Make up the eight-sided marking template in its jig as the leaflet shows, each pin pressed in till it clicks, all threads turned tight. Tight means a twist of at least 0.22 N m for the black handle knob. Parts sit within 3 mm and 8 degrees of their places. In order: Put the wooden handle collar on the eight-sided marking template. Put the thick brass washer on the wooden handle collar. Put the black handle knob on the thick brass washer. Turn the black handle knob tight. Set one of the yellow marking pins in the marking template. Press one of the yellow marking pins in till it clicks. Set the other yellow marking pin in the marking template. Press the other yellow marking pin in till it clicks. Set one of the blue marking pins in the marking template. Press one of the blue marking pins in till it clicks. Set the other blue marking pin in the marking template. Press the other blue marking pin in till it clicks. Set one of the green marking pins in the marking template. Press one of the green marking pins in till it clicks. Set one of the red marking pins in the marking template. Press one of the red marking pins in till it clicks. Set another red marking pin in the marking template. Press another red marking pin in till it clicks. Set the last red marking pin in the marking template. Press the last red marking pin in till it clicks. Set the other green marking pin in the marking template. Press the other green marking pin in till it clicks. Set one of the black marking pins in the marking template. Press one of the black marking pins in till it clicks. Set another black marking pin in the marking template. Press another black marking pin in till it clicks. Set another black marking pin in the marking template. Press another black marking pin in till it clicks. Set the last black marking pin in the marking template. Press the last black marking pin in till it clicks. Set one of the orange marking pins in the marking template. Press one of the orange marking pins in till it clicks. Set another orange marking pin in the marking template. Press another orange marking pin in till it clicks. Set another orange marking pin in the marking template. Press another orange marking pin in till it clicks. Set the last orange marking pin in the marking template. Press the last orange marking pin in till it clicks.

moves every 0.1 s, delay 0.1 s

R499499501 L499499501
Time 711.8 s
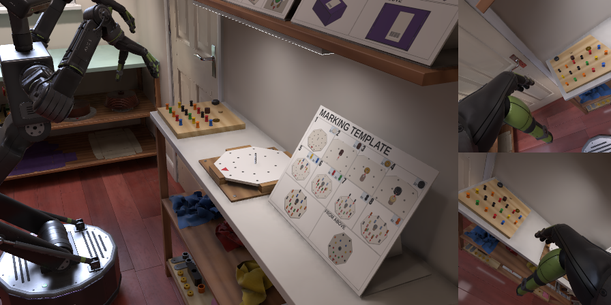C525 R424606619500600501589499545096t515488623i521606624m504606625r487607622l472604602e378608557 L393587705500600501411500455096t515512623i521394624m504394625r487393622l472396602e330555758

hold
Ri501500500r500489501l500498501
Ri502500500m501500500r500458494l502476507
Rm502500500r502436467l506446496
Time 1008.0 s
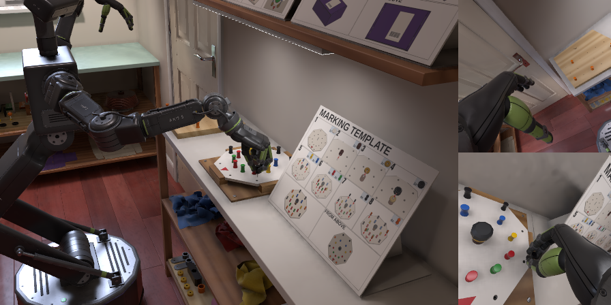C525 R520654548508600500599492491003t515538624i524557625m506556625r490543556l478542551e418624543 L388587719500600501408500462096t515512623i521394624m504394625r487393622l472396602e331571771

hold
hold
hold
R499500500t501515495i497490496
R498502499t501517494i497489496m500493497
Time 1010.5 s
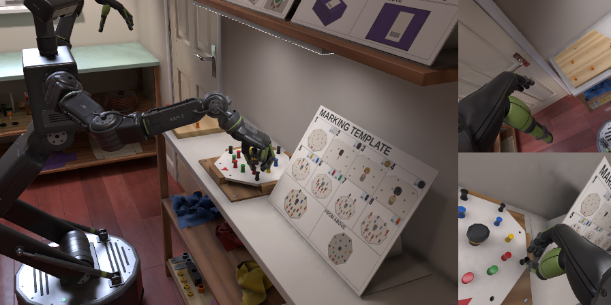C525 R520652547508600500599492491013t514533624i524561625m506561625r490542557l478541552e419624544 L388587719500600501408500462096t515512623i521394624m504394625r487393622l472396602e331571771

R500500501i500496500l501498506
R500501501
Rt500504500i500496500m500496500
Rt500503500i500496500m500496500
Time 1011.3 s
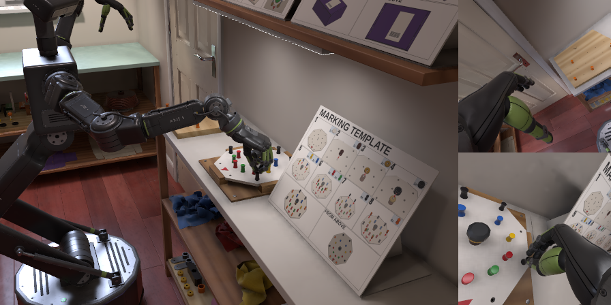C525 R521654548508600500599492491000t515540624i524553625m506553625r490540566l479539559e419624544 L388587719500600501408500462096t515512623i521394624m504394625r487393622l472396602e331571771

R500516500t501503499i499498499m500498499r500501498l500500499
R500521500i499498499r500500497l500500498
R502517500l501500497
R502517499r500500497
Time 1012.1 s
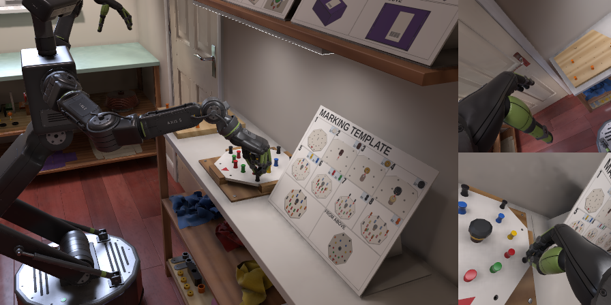C525 R520655548510599500599490490000t515544623i524552625m506553625r490540562l479540556e418625543 L387587720500600501408500462096t515512623i521394624m504394625r487393622l472396602e331571771

R502492502t500490502i501508501m500507500r500500502l500500502
R499482507500499501500t500485501i501512500m500512500
R493477515500497500500i500511500r500500502
R485480529500496500500r500500502l500500502
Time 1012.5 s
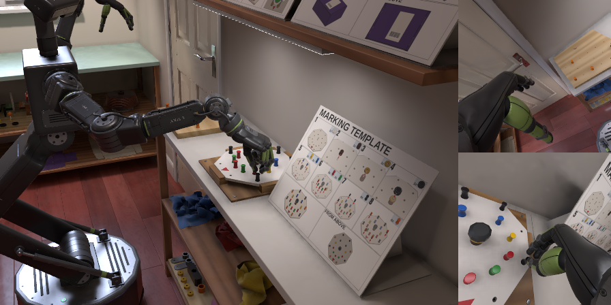C525 R521652549508600500599492491008t515536624i524559626m506559625r490541563l479540557e419624544 L388587719499600501408500462096t515512623i521394624m504394625r487393622l472396602e331571771

R480486541500494500500r500500502
R477493547500492500500
R477498549500491500500l500499501
R477501549500491500500
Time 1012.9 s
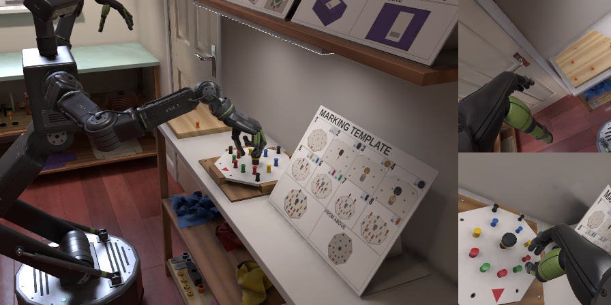C525 R513647564508600500600492500021t515529624i524565625m506565625r490541565l479540559e416623541 L388587720500600501408500462096t515512623i521394624m504394625r487393622l472396602e331571771

R477502549501490500500
R476502550501489501500
R476501550500488501500
R477501550500488500500e506500504
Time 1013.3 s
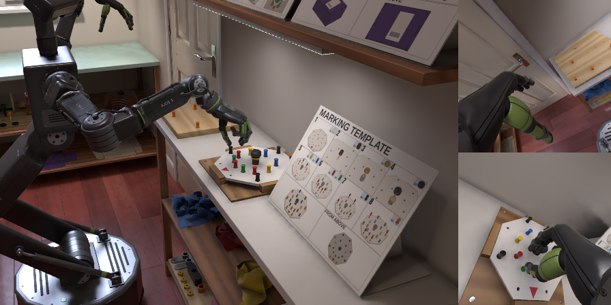C525 R503648585508600501599492514021t515529624i524565625m506565625r490541566l478539559e415623540 L388587719500600501408500462096t515512623i521394624m504394625r487393622l472396602e331571771

R477502550501488500500
R477501550501488500500
R477502550500489500500
R477502549500489500500
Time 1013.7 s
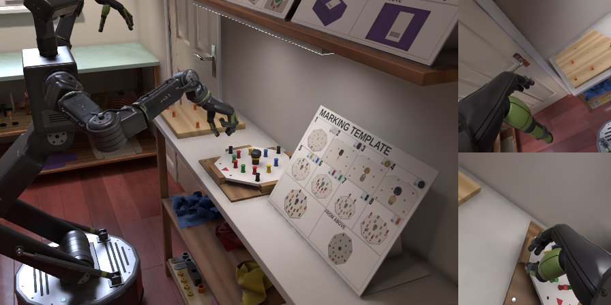C525 R494649607508600503594492532021t515529624i524565625m506565625r490541566l478539559e418624543 L388587719500600501408500462096t515512623i521394624m504394625r487393622l472396602e331571771

R477502549501489500500
R477501549501489500500
R477501550500490500500
R477502549500491500500
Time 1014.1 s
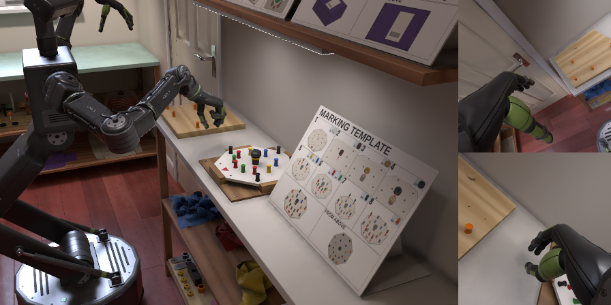C525 R484650628507600504588491547021t515529624i524565625m506565625r490541566l478539559e425629550 L388587719500600501408500462096t515512623i521394624m504394625r487393622l472396602e331571771

R477504549500492500500
R479506545500493500500
R481507539500494500500
R487509526
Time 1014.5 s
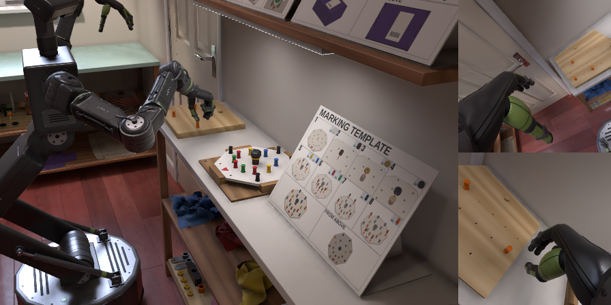C525 R475652648507600504582492557021t515529624i524565625m506565625r490541566l478539559e434634563 L388587720500600501408500462096t515512623i521394624m504394625r487393622l472396602e331571771

R492510514
R496507505
R498502501501499500500
hold
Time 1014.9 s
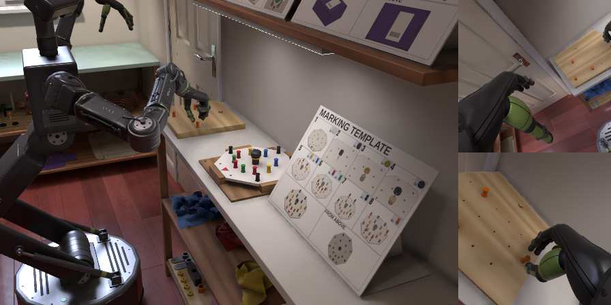C525 R471656656507600504580492559021t515529624i524565625m506565625r490541566l478539559e437637569 L388587720500600501408500462096t515512623i521394624m504394625r487393622l472396602e331571771

hold
R500505500t500504500i500495500m500495500e499499499
R500512501e498502498
R499513500i500494500m500495500
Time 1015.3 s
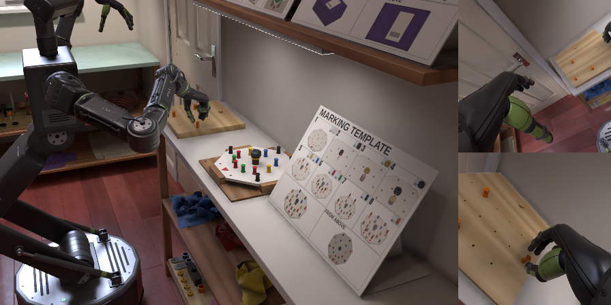C525 R471657656507600505580492560020t515529624i524564626m506564625r490541566l478539559e436637568 L388587720500600501408500462096t515512623i521394624m504394625r487393622l472396602e331571771

R499510500t500503501i500494500m500495500
Rt500503500i500494500m500495500
Rt500504500i500494500m500495500
Rt500506500i500494500m500495500
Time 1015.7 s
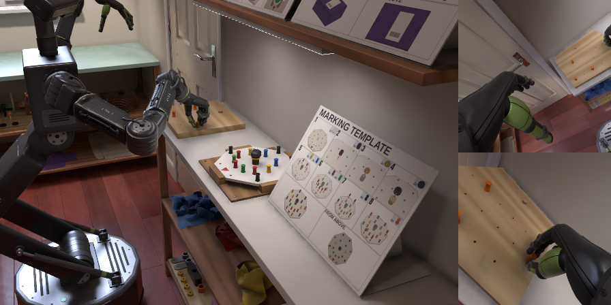C525 R471662657506600505580492560009t515533625i524557626m506557626r490541566l478539559e436638567 L388587720500600501408500462096t515512623i521394624m504394625r487393622l472396602e331571771

Rt500501499i499498499m500499499
Rt500507498i498496498m500497498
Rt501512496i498494497m500495497r500500497l501500497
R499498500t502516495i498493497m500494497
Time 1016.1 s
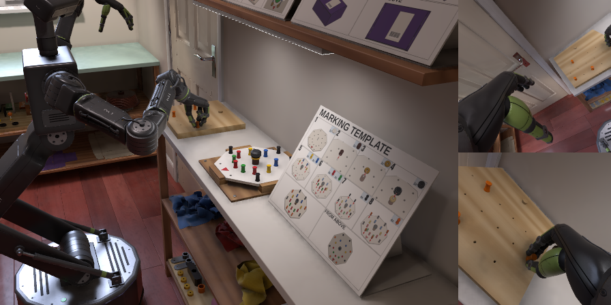C525 R471662657507600505580492560006t515534625i524554626m506556625r490541566l478539559e436638567 L388587720500600501408500462096t515512623i521394624m504394625r487393622l472396602e331571771

R499489500r500500497
R500480499i498492497m499493497r500500497l501500498
R502477497500501500500t501514495l501500498
R505478493500502500500r500500497l500500498
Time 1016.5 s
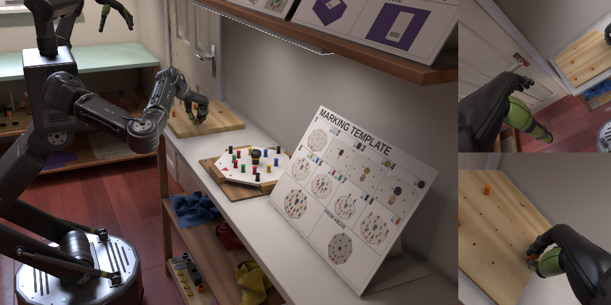C525 R471658656507600505580492560004t515536624i524554626m506555625r490540562l479539556e436637568 L388587720500600501408500462096t515512623i521394624m504394625r487393622l472396602e331571771

R512481481499504500500m500493497r500500497l500500498
R520484469499506500500
R525488461500508500500r500501497l500501498
R528490457500510500500
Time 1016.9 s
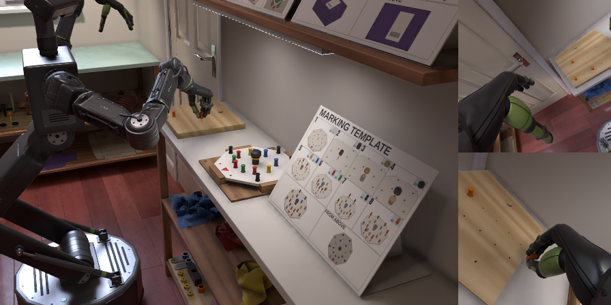C525 R476650649506600504583492555003t515536624i524554626m506555625r490540559l479539554e436633565 L388587720500600501408500462096t515512623i521394624m504394625r487393622l472396602e331571771

R529492456500511500500
R530493456500512500500r499501499l500501499
R530494456500513500500e490492486
R529493456500514500500e491490487
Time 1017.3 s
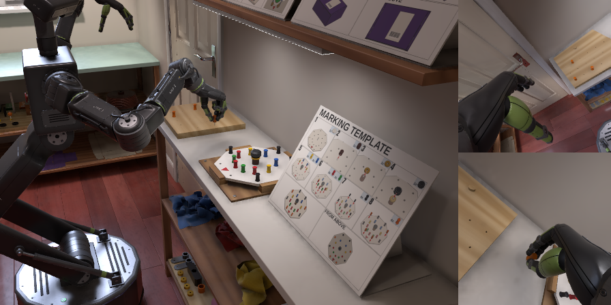C525 R489647630507600504591492541003t515536624i524554626m506555625r490541557l479540552e430630556 L388587720500600501408500462096t515512623i521394624m504394625r487393622l472396602e331571771

R529493456499515499500r500501499l500501499
R529493457499515499500
R529493457500515500500
R530493457500515500500
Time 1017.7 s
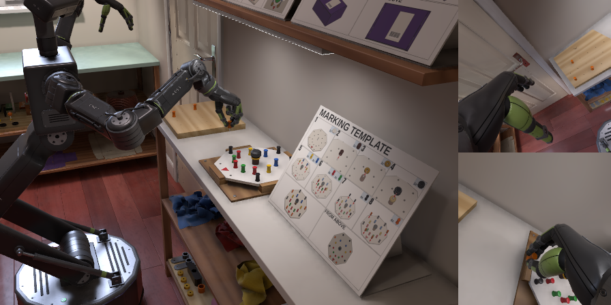C525 R502644611507600502597492521003t515536624i524554626m506555625r490542556l478542551e427626552 L388587719500600501408500462096t515512623i521394624m504394625r487393622l472396602e331571771

R530493457499515499500
R529493457499515499500
R529493457499514499500
R529492457499514499500
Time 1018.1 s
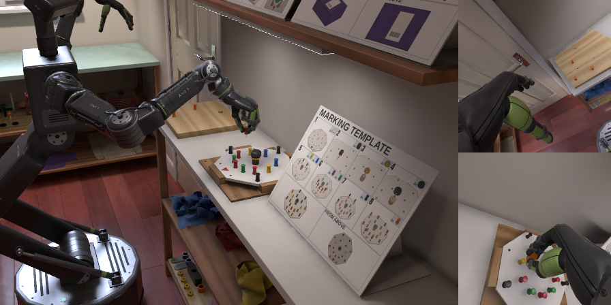C525 R515642592507600501600493499003t515536624i524554626m506555625r490542556l478542551e429625553 L388587719500600501408500462096t515512623i521394624m504394625r487393622l472396602e331571771

R529493457499514499500
R529495458499513499500
R530500458499511499500
R529506459499510499500
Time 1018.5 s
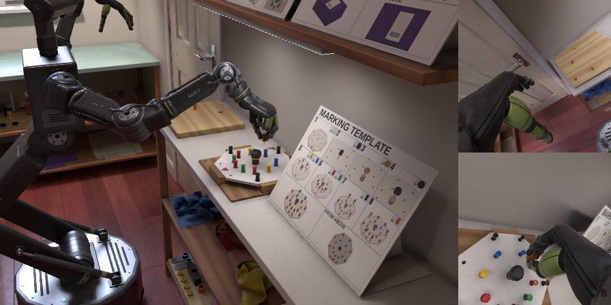C525 R528640573507600499597493479003t515536624i524554626m506555625r490542556l478542551e433623559 L388587719500600501408500462096t515512623i521394624m504394625r487393622l472396602e331571771

R524517465499509499500
R517526474499508499500
R509527486499505499500
R504522495
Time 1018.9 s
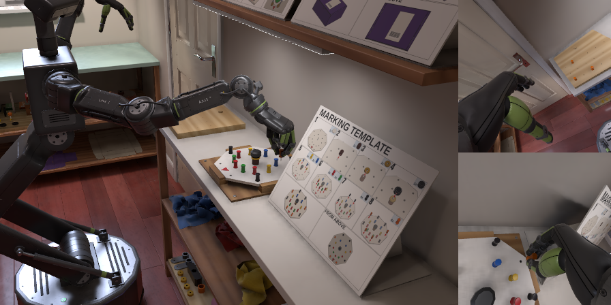C525 R538647557507600498594493466003t515536624i524554626m506555625r490542556l478542551e439621567 L388587719500600501408500462096t515512623i521394624m504394625r487393622l472396602e331571771

R500512500
R499503501500501500500
hold
hold
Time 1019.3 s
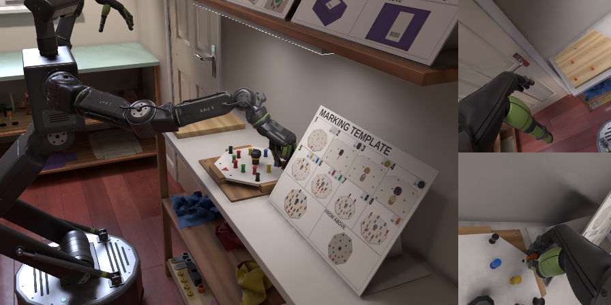C525 R539654556507600497593492464003t515536624i524554626m506555625r490542556l478542551e439624567 L388587719500600501408500462096t515512623i521394624m504394625r487393622l472396602e331571771

hold
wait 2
R498497501
hold
hold
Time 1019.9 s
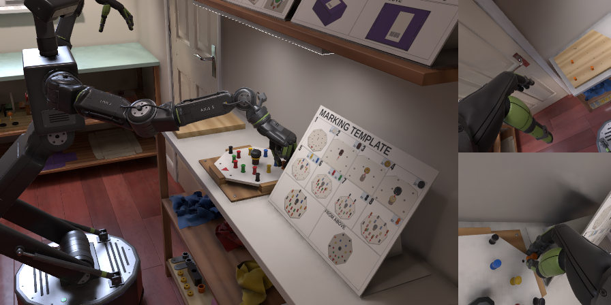C525 R540654556507600497593493463003t515536624i524554626m506555625r490542556l478542551e439623568 L388587719500600501408500462096t515512623i521394624m504394625r487393622l472396602e331571771

hold
R499501501t501516494i498490496m500492496r500501500
R500505501t502518494i497489496m500491496
R499507501t502519493e497501497
R498506500m499490495
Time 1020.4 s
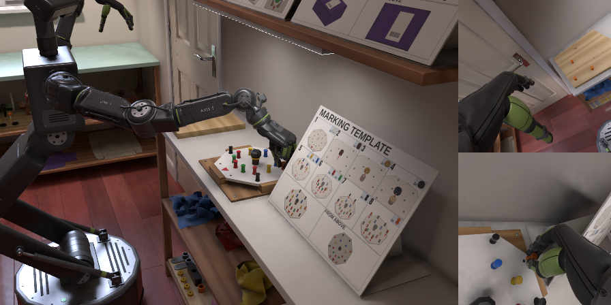C525 R540655556507600497593493463003t515536624i525554626m507555625r490543556l478542551e439624568 L388587719500600501408500462096t515512623i521394624m504394625r487393622l472396602e331571771

R498505500
R499507501
R499510500
R499511499
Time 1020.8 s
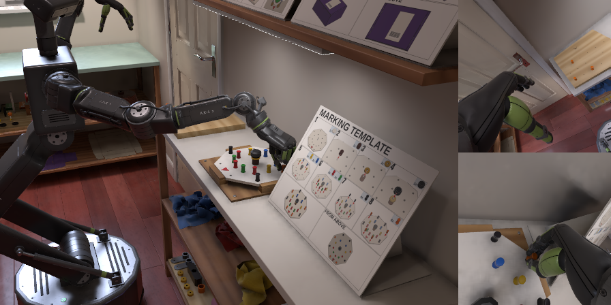C525 R540657556508600497593492463003t515537624i524554626m506555625r490543556l478542551e438625567 L388587720500600501408500462096t515512623i521394624m504394625r487393622l472396602e331571771

R499508499
hold
hold
R499503500t501514495i498492497m500493497
